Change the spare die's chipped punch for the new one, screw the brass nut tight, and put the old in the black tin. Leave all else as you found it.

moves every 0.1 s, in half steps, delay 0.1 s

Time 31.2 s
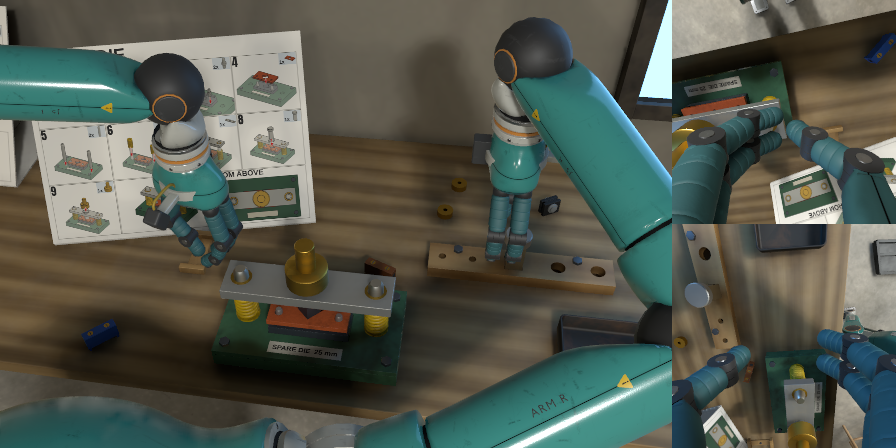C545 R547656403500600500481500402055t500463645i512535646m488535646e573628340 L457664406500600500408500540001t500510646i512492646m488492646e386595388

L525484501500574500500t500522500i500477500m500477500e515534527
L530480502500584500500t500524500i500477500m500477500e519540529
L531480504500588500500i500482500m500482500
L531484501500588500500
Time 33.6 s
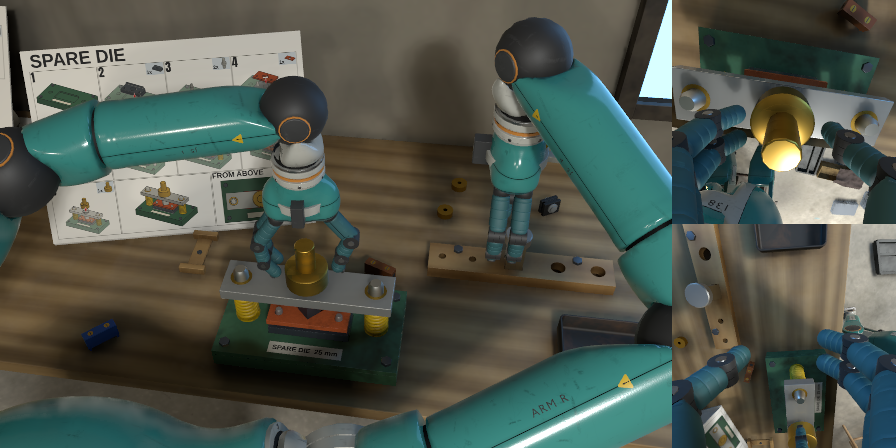C545 R547656403500600500481500402055t500463645i512535646m488535646e573628340 L488674407500600500600500493062t500540646i512461646m488461647e415623396

hold
hold
Lt500498500i500502500m500502500
Lt500495500i500505500m500505500
L500500500500498500500
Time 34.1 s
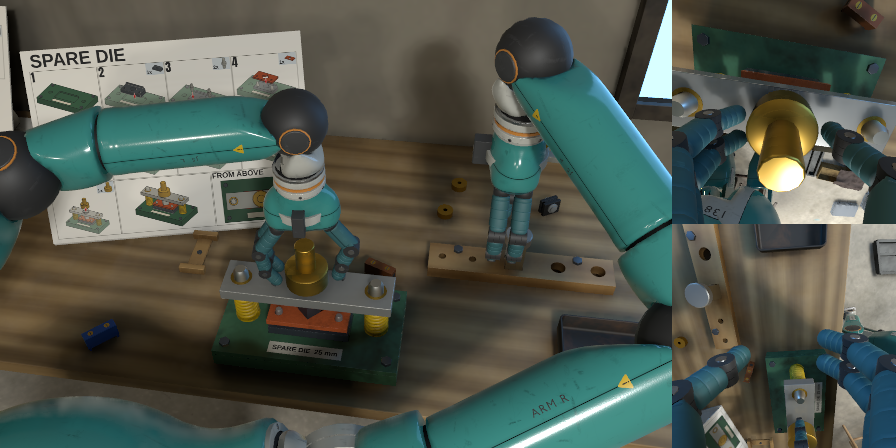C545 R547656403500600500481500402055t500463645i512535646m488535646e573628340 L488677407500600500600500493061t500539646i512461647m488461647e415624397

Lt500495500i500505500m500505500
L500500500500498500500t500495500i500505500m500505500
L500500500500496500500t500495500i500505500m500505500
L500500500500484500500t500500499i500499500m500505500
